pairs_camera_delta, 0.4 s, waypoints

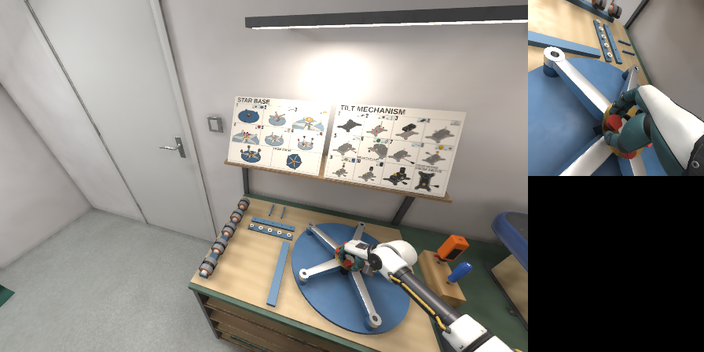R 333 344 730, 1 82 58, -52 -49 70, 29, tips 15 25 124, 24 69 125, 6 69 125, -10 41 65, -22 40 58. Base. Head -13 35. Camera 817, 0 -82 -58

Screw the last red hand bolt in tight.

position x=+0 y=-2 z=+0 rotation rx=-0.2 ry=-30.2 rz=-21.2 grip=-6 thumb thumb_x=+0 thumb_y=+3 thumb_z=+0 index index_x=-1 index_y=-4 index_z=+0 middle middle_x=+0 middle_y=-3 middle_z=+0 ring ring_x=+0 ring_y=-1 ring_z=+1 little little_x=+1 little_y=-1 little_z=+1 | base forward=+0 left=+0 turn_left=+0.0
